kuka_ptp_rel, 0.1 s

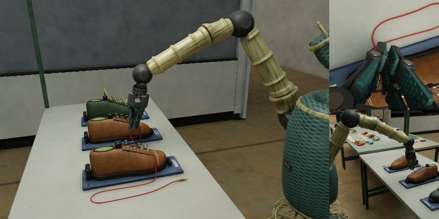R joints 151 7 10 90 -10 -50 -61, 836 -184 928, 21 7 -98, 93 -33 17, 6. Torso joints 367. Camera 767 969 1426, -6 -94 -35, -100 7 -1

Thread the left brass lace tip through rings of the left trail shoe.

PTP_REL {A1 -0.02, A2 2.70, A3 1.79, A4 0.91, A5 -1.95, A6 0.85, A7 -5.52}
GRIP(0.5)
